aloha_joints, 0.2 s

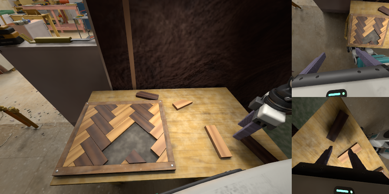R joints 118 112 -112 131 -94 99 -10, 252 -447 83, 0 1 -100, -51 86 1, 67. L joints -7 138 32 79 137 -112 16, 360 377 449, 0 0 -100, 0 -100 0, 128. Torso joints 380. Base. Head -14 46. Camera 148 -20 490, 67 -17 -72, -24 -97 0
[-0.120, 2.414, 0.551, 1.377, 2.399, -1.963, 0.281, 1.00, 2.067, 1.955, -1.960, 2.284, -1.647, 1.736, -0.181, 0.52, 0.380, 0.000, 0.000, 0.000, -0.244, 0.802]

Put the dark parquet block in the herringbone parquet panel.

[-0.121, 2.418, 0.553, 1.369, 2.400, -1.967, 0.278, 1.00, 1.937, 2.088, -1.820, 2.252, -1.660, 1.738, -0.152, 0.52, 0.378, 0.000, 0.000, 0.000, -0.244, 0.802]
